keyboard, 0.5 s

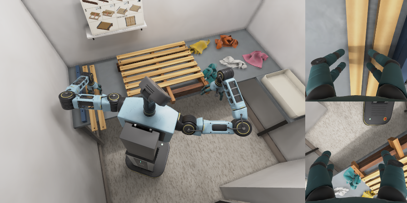R 424 930 559, 0 100 0, -95 0 30, 112, tips 19 -66 131, 19 66 131, -19 66 131, -19 -66 131. L -479 1201 735, 0 100 -1, -95 0 -31, 52, tips 18 34 131, 19 -34 131, -19 -34 131, -19 34 131. Base. Camera 1245, 2 88 47, 100 -2 0

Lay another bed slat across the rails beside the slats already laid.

L> d1 f25
